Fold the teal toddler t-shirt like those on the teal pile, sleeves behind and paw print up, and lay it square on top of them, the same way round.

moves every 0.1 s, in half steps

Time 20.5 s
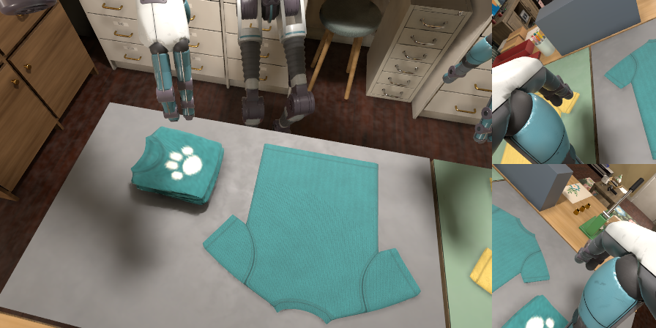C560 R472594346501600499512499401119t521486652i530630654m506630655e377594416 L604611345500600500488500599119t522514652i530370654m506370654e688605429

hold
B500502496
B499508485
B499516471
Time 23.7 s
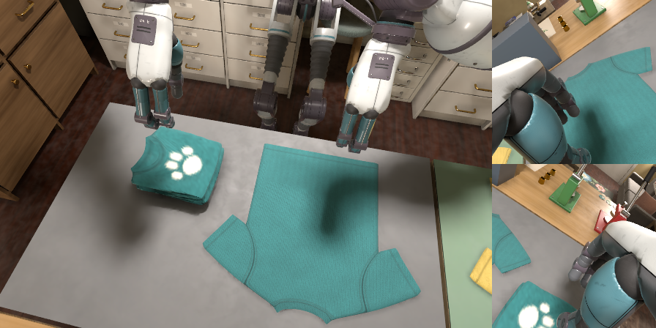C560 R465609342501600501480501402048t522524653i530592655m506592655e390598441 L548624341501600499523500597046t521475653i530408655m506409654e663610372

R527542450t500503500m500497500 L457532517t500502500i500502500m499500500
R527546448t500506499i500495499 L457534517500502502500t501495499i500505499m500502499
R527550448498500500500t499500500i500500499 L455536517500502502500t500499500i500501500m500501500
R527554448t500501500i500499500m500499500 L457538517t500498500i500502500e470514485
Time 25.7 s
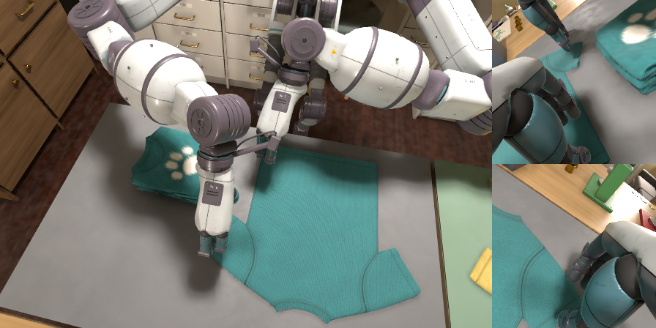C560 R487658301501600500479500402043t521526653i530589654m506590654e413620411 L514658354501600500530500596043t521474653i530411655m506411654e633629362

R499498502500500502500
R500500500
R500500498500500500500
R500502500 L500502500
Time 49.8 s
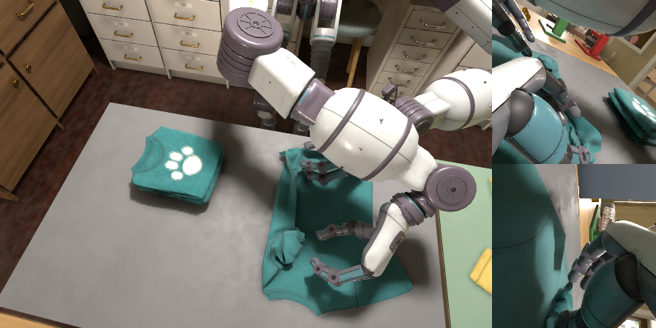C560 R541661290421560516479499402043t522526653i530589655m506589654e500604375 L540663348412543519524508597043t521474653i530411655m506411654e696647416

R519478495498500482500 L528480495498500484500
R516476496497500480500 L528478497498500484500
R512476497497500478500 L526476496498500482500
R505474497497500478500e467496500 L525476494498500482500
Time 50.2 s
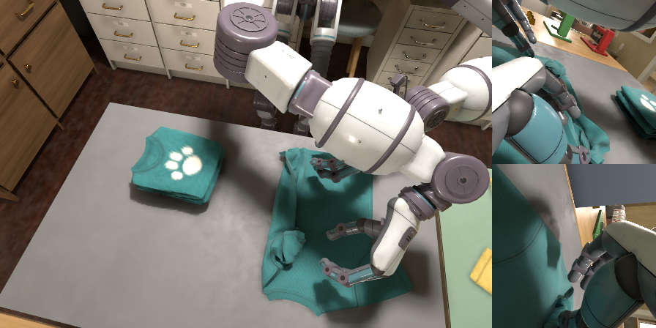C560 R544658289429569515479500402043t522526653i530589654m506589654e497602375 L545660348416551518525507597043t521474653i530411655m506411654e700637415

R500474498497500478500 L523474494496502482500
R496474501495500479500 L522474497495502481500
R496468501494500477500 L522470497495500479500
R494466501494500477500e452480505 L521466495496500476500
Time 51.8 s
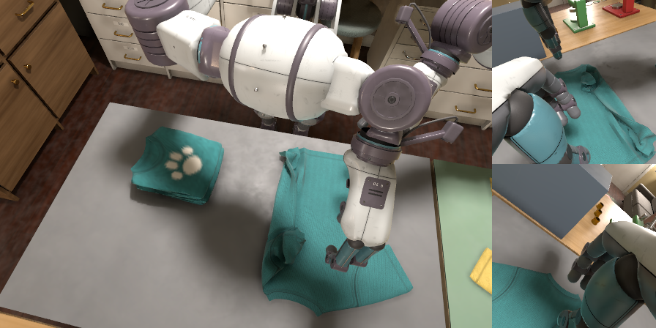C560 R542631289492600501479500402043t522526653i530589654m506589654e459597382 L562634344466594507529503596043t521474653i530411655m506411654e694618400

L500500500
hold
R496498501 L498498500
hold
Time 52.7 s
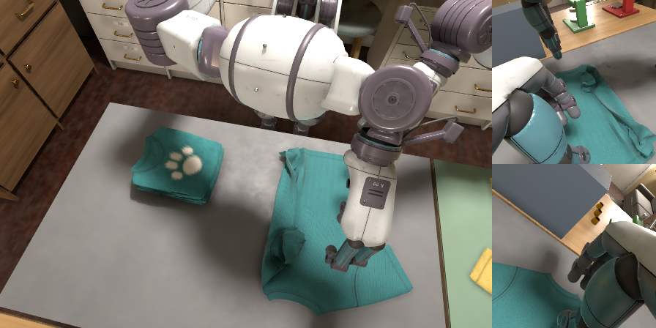C560 R542631290491600502479500402043t522526653i530589654m506589654e459597382 L562634344466594508529503596043t521474653i530411655m506411654e694618400

R482510504500500498500t500506500i500495500m500495500 L472506505498500492500t500493500i500505500m500505500
R472516505t500509500 L458508506498500490500i500505500m500505500
R468518506500500498500t500503500i500495500m500495500 L450510506498500490500t500495500i500505500m500505500
R469522507500500498500t500502500i500495500m500495500 L447512509498500490500t500499500i500501500m500501500
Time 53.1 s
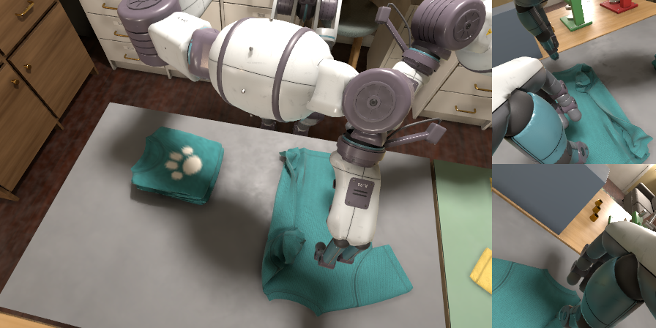C560 R537634291492600501479499402030t522533653i530584655m506584654e454599383 L554635345471596506529502596030t521467653i530417655m506416654e686620391

R467522508499500496500t500499500i500499500m500499500 L445516509497500488500t501492498i500505499m500502499
R463524507499500496500t500507499i500496499m500499499 L441520510497500488500t500499500i500502500m500501500
R461526507499500496500t500499500i500499500m500499500 L434526510495500487500t500496499i500503499e429506443
R461532507t500502500 L434532510495500487500t500491497i500507498m500504499
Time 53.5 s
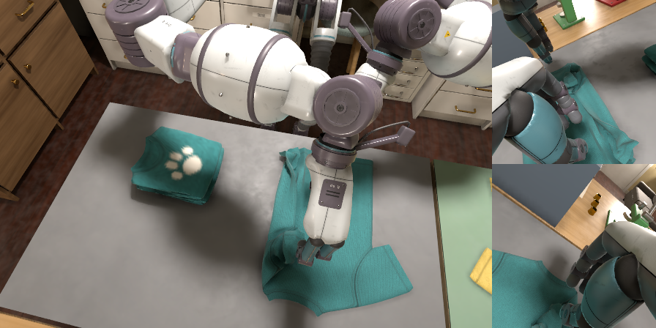C560 R531638292494600500479499402025t522536652i530580654m506581654e446602387 L544639347478597505529502596024t522463653i530420654m506418654e672622379

R461534507499500496500t500505499i500496499m500498500 L434536510497500486500t500501500i500500501m500502500
R459536508t500499501i500500501m500499500 L435542511497500486500t500498500i500501500m500501500
R461536509499500496500t500499500i500499500e462532521 L435546511495500487500t499507502i500496501
R461536509t500506499i500496499m500497499 L439548511495500489500t500504501
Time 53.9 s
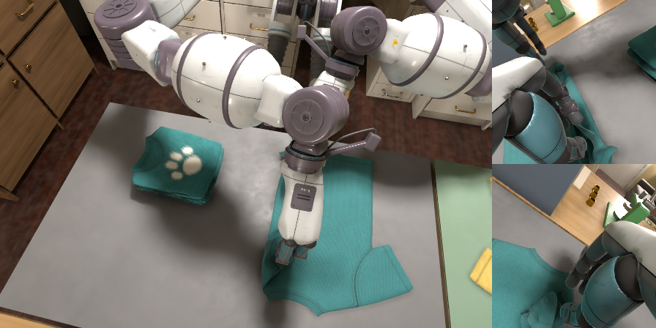C560 R521646294497600500479499402024t522536653i530579655m506580654e438608391 L529648349489599501529502596019t522461652i530422654m506420654e655625369

R463536507500500498500t500500501i500501500m500501500 L443548510497500488500e429514470
R468534506500500498500t500499501 L447548509497502488500e434510475
R471532507499500496500 L450546508496500491500e435510478
R475528506 L457542508496500493500
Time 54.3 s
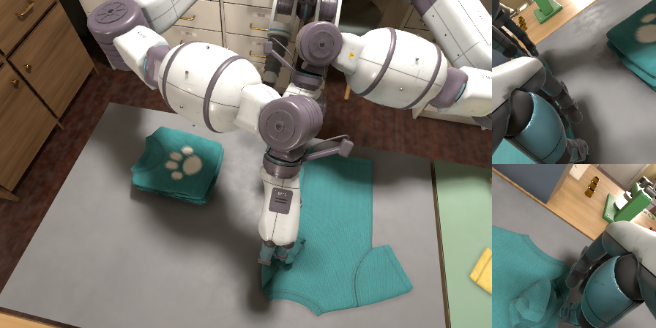C560 R515653295498600499479499402023t522537653i530579655m506580654e431612395 L519658351496600500530501595024t521464653i530420654m506420654e640628364

R476524504 L465534506498500492500
R488512503 L480518503
L494506501
hold
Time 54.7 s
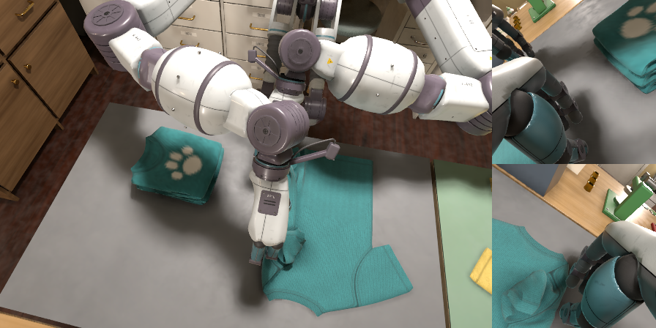C560 R511657296500600499479499402024t522536653i530580655m506580654e429614397 L513663352501600499529501596024t522464653i530420654m506420654e633630362

hold
hold
hold
R500502498 L500500498
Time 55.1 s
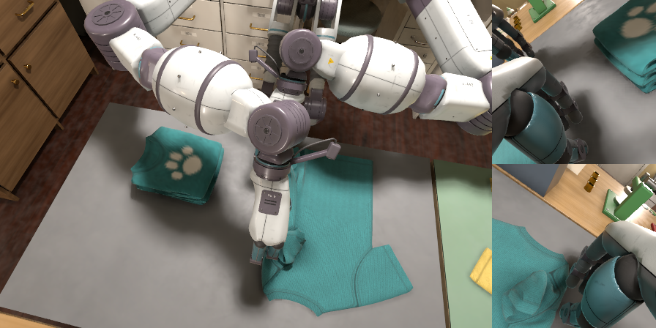C560 R511657296499600499479499402024t522536653i530580655m506580654e429614397 L513663352500600498529501596024t522464653i530420654m506420654e634630362

hold
hold
hold
R504510501498500499500 L506508499
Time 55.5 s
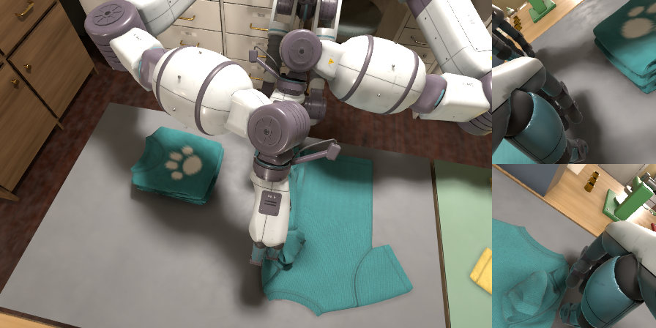C560 R511657296499600499479499402024t522536653i530580655m506580654e429614397 L513663351500600498529501596024t522464653i530420654m506420654e634630362

R509520502 L512514497499502502500
R511526502 L514516499
R513522501 L516510498500500500500
R513518501 L516506498
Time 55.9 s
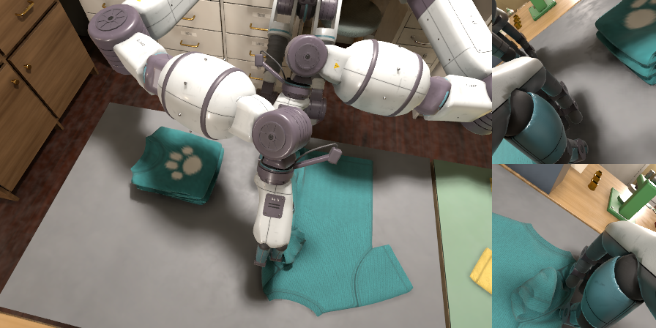C560 R514662296500600498479498402024t522536653i530580655m506580654e430617397 L516666351500600498530502595024t522464653i530420654m506420654e637632364

R512514499 L516502496
R514510497 L518500496
R518506496 L522498497
R518504496 L522500497
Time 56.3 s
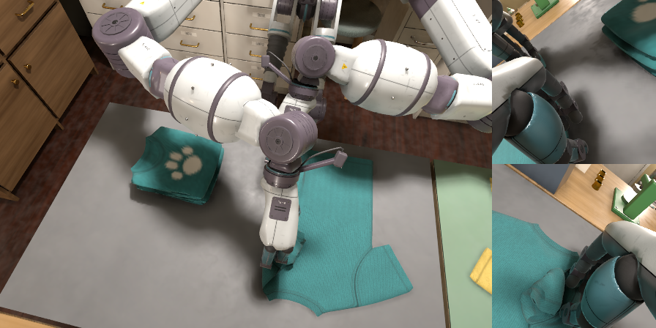C560 R517663295500600498479498402024t522536653i530580655m506580654e432618396 L520666350500600498530502595024t522464653i530420654m506420654e641632365

R518504498 L522500497
R519504495 L522500497e525492508
R521504495 L522500497e525492508
R521504495 L520500497e522492507
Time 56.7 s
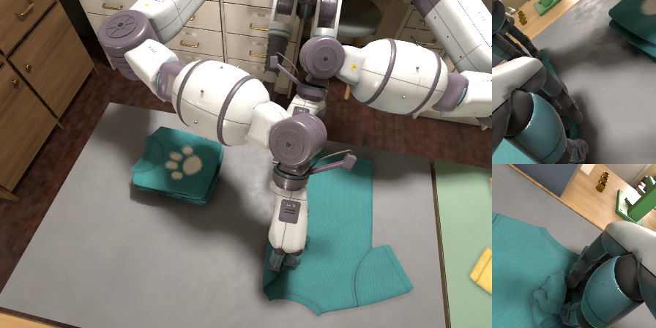C560 R521664294500600498479498402024t522536653i530580655m506580654e435618394 L524666349500600498530502595024t522464653i530420654m506420654e646631367

R520504497 L520502497e520498507
R519502495 L518500496
R521502495 L518500496
R521502495 L520500497
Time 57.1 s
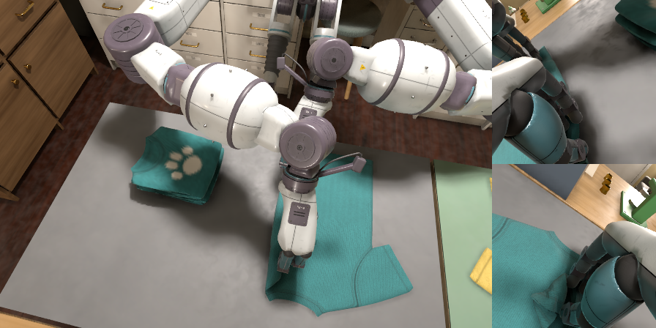C560 R525665293500600498479498402024t522536653i530580655m506580654e439619392 L528666349500600498530502595024t522464653i530420654m506420654e651630368

R519502495 L520502499
R519502495 L518504500
R521502495 L518504498
R521502493 L518502498
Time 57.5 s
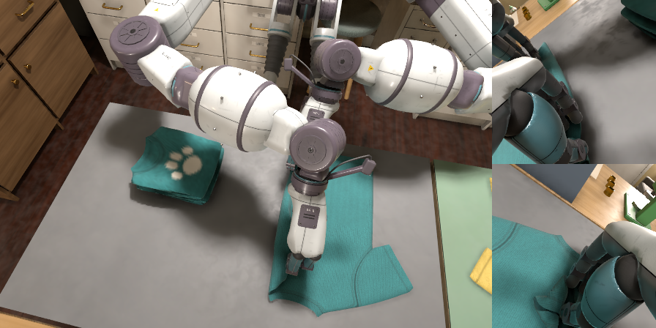C560 R530665292500600498479498402024t522536653i530580655m506580654e442619390 L533667348500600498530502595024t522464653i530420654m506420654e655631371

R519502493 L516502498
R511500495 L510502500
R504500499
hold
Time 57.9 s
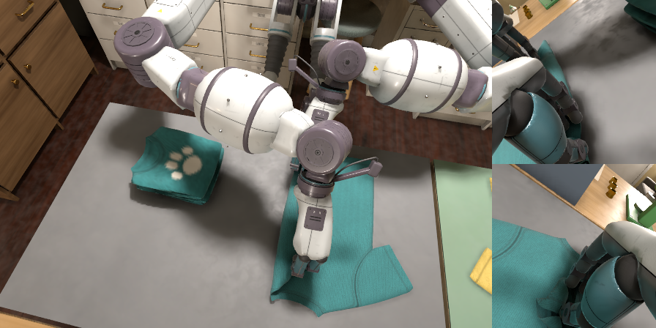C560 R532665292500600498479498402024t522536653i530580655m506580654e444619389 L534667348500600498530502595024t522464653i530420654m506420654e657631372

hold
hold
R498486500 L496488501
R494472501 L490474502
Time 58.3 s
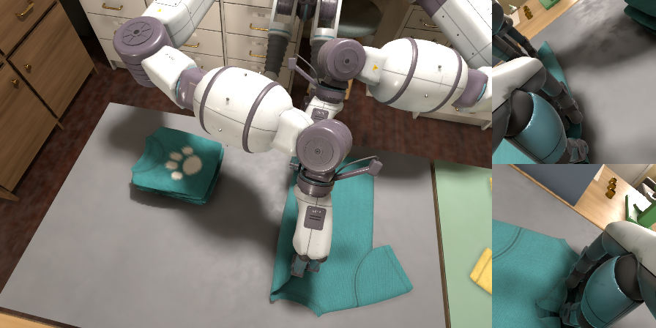C560 R532665292500600498479498402024t522536653i530580655m506580654e444618389 L534666348500600498530502595024t522464653i530420654m506420654e657630371

R488462503 L484464504e482478486
R486462503 L482464504
R486466501 L482470502
R488474501500498502500 L484478502
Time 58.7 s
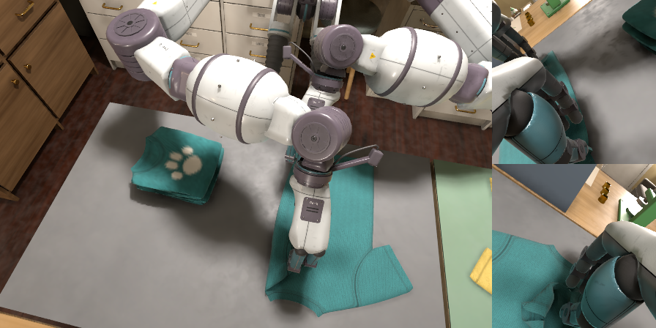C560 R529656292500600498479498402024t522536653i530580655m506580654e442614389 L530659349500600498530502595024t522464653i530420654m506420654e653627369

R490482502 L486484503
R492488502 L488488503
R494494501 L492494502
hold
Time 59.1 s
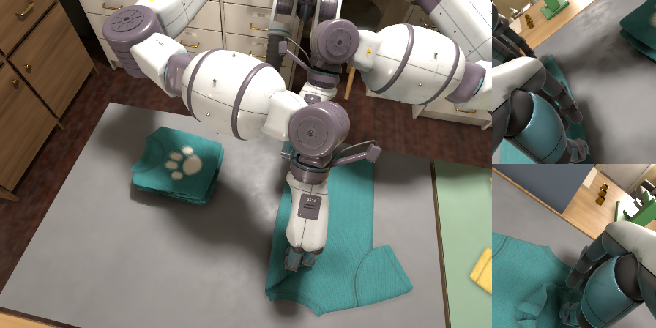C560 R527654293499600498479498402024t522536653i530580655m506580654e441613390 L528656350500600498530502595024t522464653i530420654m506420654e650626367

hold
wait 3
R502500501
hold
hold
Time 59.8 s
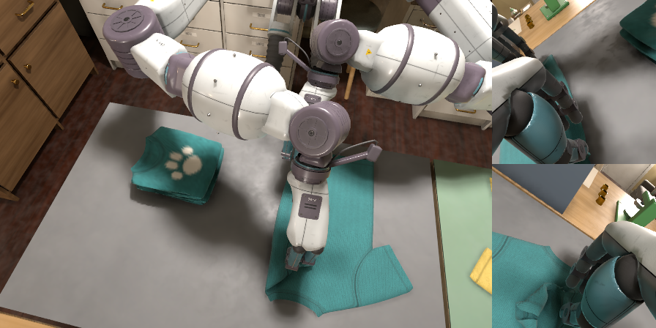C560 R528654293499600498479498402024t522536653i530580655m506580654e441613390 L528657350500600498530502595024t522464653i530420654m506420654e650626367

hold
R501512504500502500500
R502526510
R503532512
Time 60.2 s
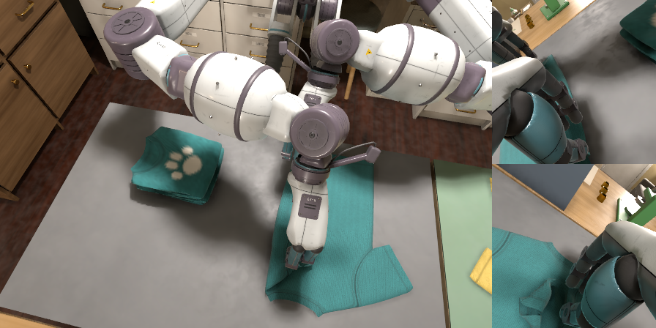C560 R528658294499600498479498402024t522536653i530580655m506580654e441614390 L528657350500600498530502595024t522464653i530420654m506420654e650626367

R502526510
R502522508
R504520507
R504518507
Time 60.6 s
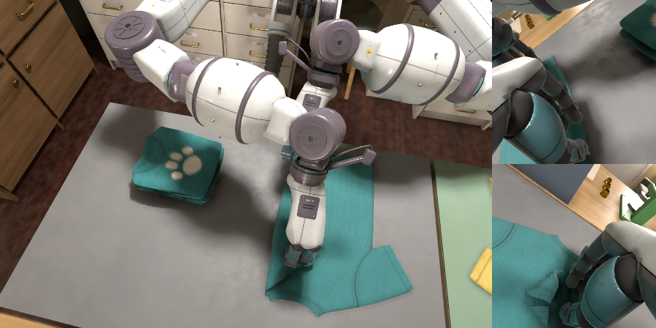C560 R528662296499600498479498402024t522536653i530580655m506580654e440616391 L528657350500600498530502595024t522464653i530420654m506420654e650626367

R505514505502500500500
R509512504
R515510501
R520508499
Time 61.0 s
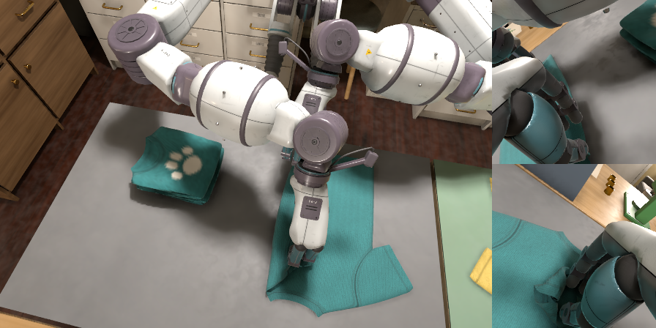C560 R531665296500600499479499402024t522536653i530580655m506580654e441618390 L528657350500600498530502595024t522464653i530420654m506420654e650626367

R522506497
R524504496
R523504494
R525502492
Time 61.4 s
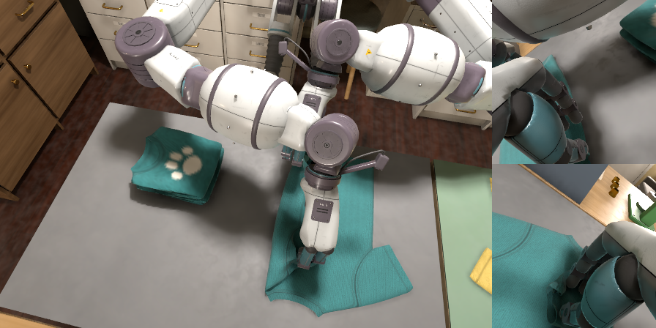C560 R536666295499600499479499402024t522536653i530580655m506580654e445618388 L528657350500600498530502595024t522464653i530420654m506420654e650626367

R523500492
R518500496
R506500499
L500500502
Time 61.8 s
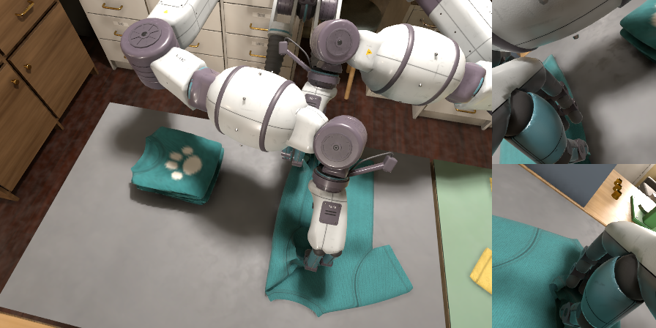C560 R539666295499600499479499402024t522536653i530580655m506580654e448618387 L528657350500600498530502595024t522464653i530420654m506420654e650626367

hold
hold
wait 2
Re498482499
Re497462497
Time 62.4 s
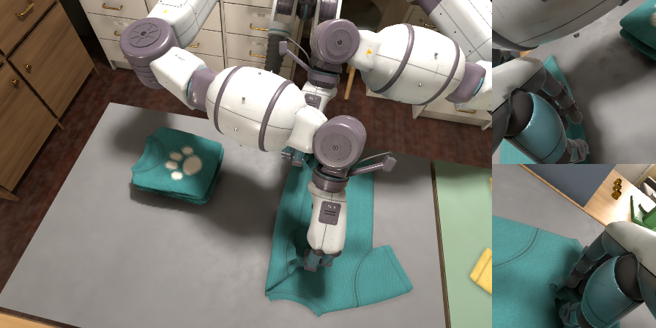C560 R539666295499600499479499402024t522536653i530580655m506580654e448617387 L528657350500600498530502595024t522464653i530420654m506420654e650626367

Re497456497
R504500499t500497500i500503500m500503500
R514502497498500499500t500493500i500507500m500506500e507488496
R519504493t500490500i500510500m500509500
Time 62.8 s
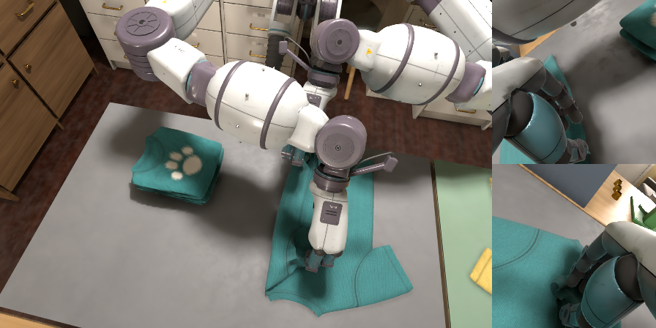C560 R540666294500600498479498402030t522533653i530583655m506583654e449611386 L528656350500600498530502595024t522464653i530420654m506420654e650626367

R521502493t500491500i500508500m500508500
R523502494
R523502494t500498500e520488491
R521500493e520478491
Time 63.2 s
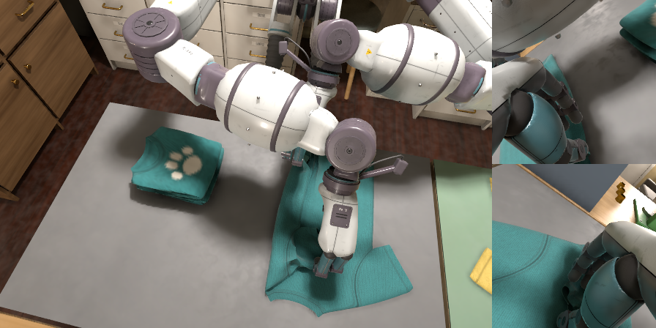C560 R544666293500600498479498402046t521525653i530591655m506591654e453610384 L528657350500600498530502595024t522464653i530420654m506420654e650626367

R521498493e520474491
R521500495e520482491
R521500495
R519500493
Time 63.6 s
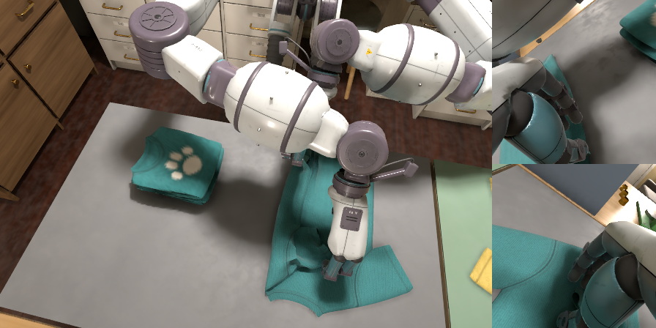C560 R549667292500600498478498402046t521525653i530591655m506591654e457606382 L528657350500600498530502595024t522464653i530420654m506420654e650626367

R521498493
R521500495
R521500495
R519500493
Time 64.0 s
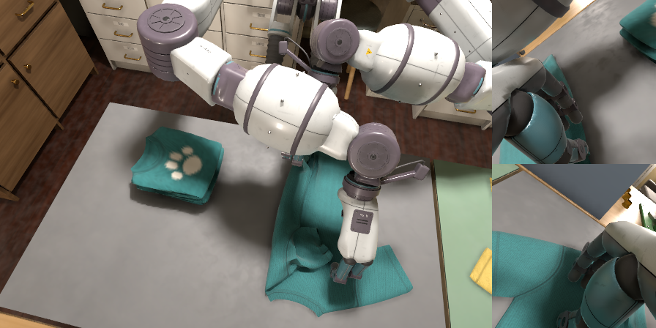C560 R553666290500600498478498402046t521525653i530591655m506591654e461606381 L528657350500600498530502595024t522464653i530420654m506420654e650626367

R519500493e521486493
R517496494e516480496
R517490494
R516484496
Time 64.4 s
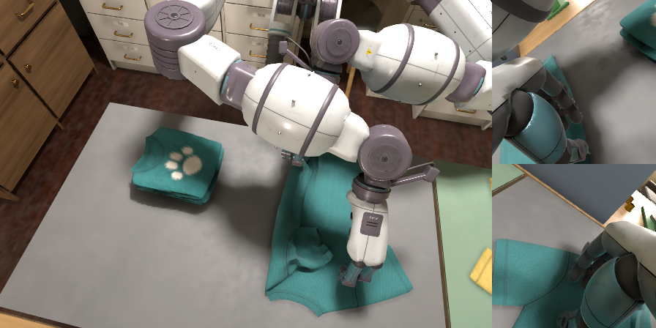C560 R556666289500600498479498402046t521525653i530591655m506591654e465603380 L528656350500600498530502595024t522464653i530420654m506420654e650626367

R516476496
R513468495
R513462495
R512468497
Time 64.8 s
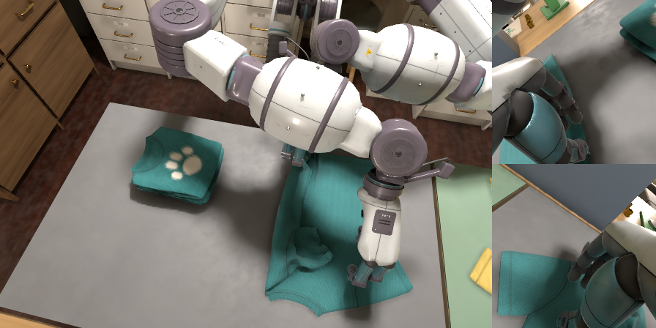C560 R560659288500600498479498402046t521525653i530591655m506591654e468600379 L528657350500600498530502595024t522464653i530420654m506420654e650626367

hold
R502498500
hold
hold
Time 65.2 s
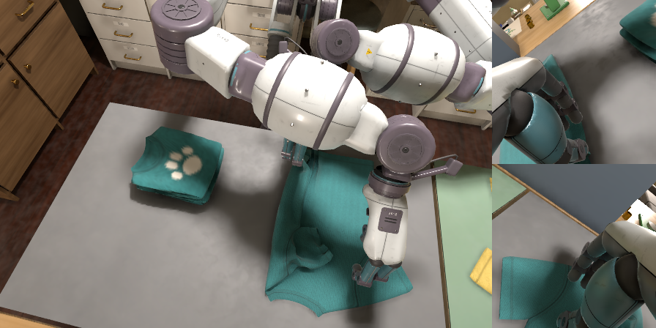C560 R561657288500600498479498402046t521525653i530591655m506591654e469599379 L528657350500600498530502595024t522464653i530420654m506420654e650626367

R484486502500498500500 L500500500501498496500t500504500i500496500m500496500
R466472504 L498498500500498490500t500505500i500495500m500495500
R450462504500496500500 L495498503496500484500
R441458504502494500500 L493500506495500481500
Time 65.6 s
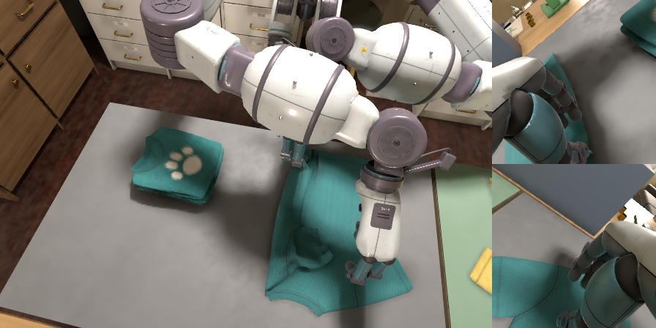C560 R555653288500600498480497402046t521525653i530591655m506591654e463597380 L528656350506600497529501596033t521468653i530416654m506416654e646624365

R437454505502494500500 L495500503497500478500e456470478
R433452506502496500500 L495500503496500476500e455452476
R432452506502494500500 L495502503496500476500e456438478
R427450505502494500500 L495504505496500474500e452432479
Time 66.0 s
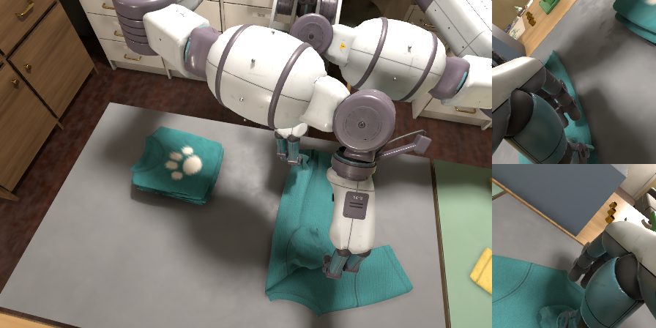C560 R541642289500600498485498401046t521525653i530591655m506591654e451592385 L528657351522597494529499596034t521469653i530415654m506415654e637615360

R423456506502494500500 L495504503494500475500e450430481
R421460506502494500500 L493508506496500474500e444430482
R423462506502494500500 L493508504496500474500e441430485
R425468506502494500500 L495510503496500474500e442434489
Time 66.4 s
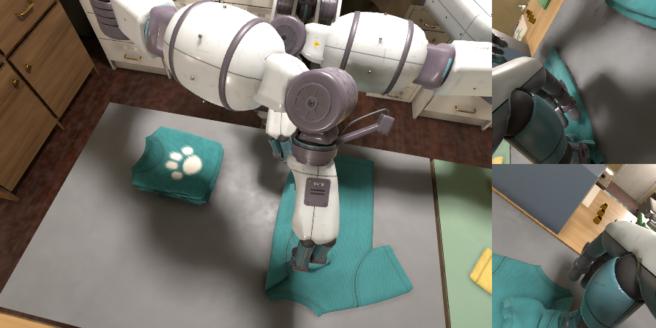C560 R525634291500600499489499401046t521525653i530591655m506591654e438589392 L528658352540591491529497596034t521469653i530415654m506415654e626601357

R427472505502494500500 L497510503496500476500e439438494
R432476506500494500500 L497512505496500476500e441440496
R438482507500494500500 L495512505495500479500e440442498
R441482504502494500500 L495512503495500481500e445444501
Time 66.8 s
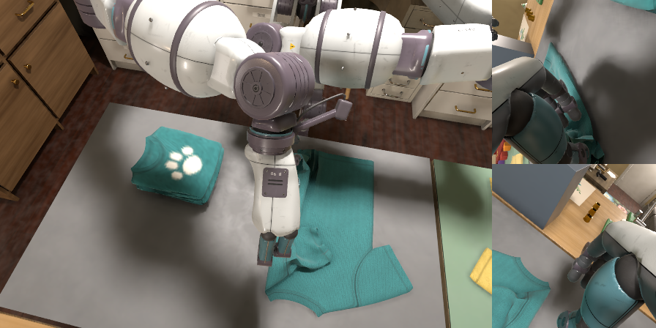C560 R510628292500600499494499400046t521525653i530591655m506591654e428588398 L527660352555583488528495596034t521469653i530415654m506415654e614588356

R450486504502496501500 L497510503498500484500e450456504
R459486502 L498506500499500486500e458466504
R478498503500498500500 L500506502
R492498500
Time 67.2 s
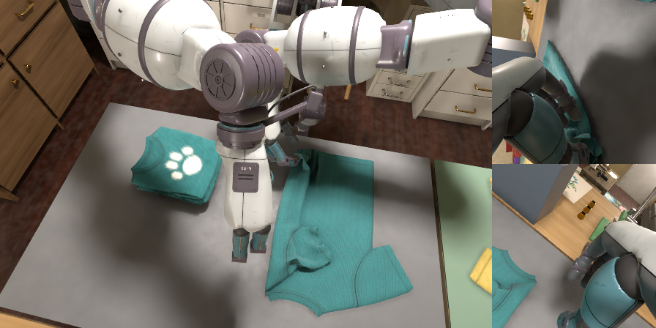C560 R502626293500600500496500400046t521525653i530591655m506591654e423588402 L527662353563577487527494596034t521469653i530415654m506415654e605581356

hold
hold
L504506501e499488502
R500500500 L508512500e497480505
